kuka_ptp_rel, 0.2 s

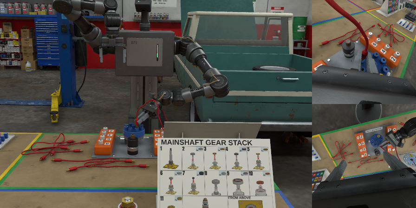R joints 134 30 -93 135 -74 40 -159, 347 -171 468, 0 0 -100, 0 100 0, 110. L joints 59 28 -112 121 14 -46 -120, 423 -34 152, 48 -71 -52, -83 -56 0, 15. Torso joints 921. Base. Camera 2073 -21 697, -96 5 -26, 4 100 2

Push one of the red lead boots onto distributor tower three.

R: PTP_REL {A1 0.01, A2 -0.01, A3 0.02, A4 0.02, A5 0.02, A6 0.01, A7 0.05}
L: PTP_REL {A1 -0.70, A2 -0.03, A3 -0.12, A4 -0.75, A5 0.67, A6 0.66, A7 -0.81}
L: GRIP(0.5)
